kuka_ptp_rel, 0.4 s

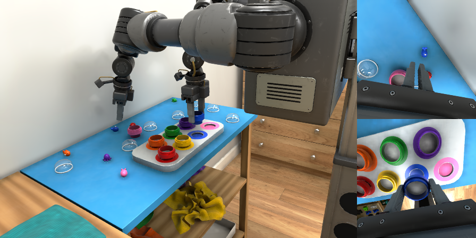R joints 100 1 -109 117 -69 1 24, 387 -27 97, 0 0 -100, 0 -100 0, 55. L joints 92 -8 -118 44 -67 9 2, 687 59 74, 22 6 -97, 58 -81 8, 9. Torso joints 703. Base. Camera -100 757 475, 54 -75 -39, -82 -57 -6

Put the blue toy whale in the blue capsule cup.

R: PTP_REL {A1 0.02, A2 -0.15, A3 -0.08, A4 -0.03, A5 -0.12, A6 0.05, A7 0.11}
R: GRIP(50.5)
L: PTP_REL {A1 -1.91, A2 -2.67, A3 0.54, A4 -6.28, A5 0.64, A6 -4.13, A7 8.27}
L: GRIP(9.5)
